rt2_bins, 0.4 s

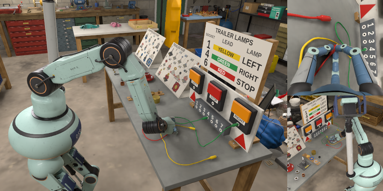R 573 57 838, 46 69 -56, 88 -24 42, 8, tips 0 -13 147, 8 4 145, -12 9 147. Base. Camera 430 -835 1545, -2 87 -50, 100 2 1

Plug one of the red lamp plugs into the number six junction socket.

0 140 123 145 130 126 108 255 128 128 128 128 128 128 128 128 128 128 128 128
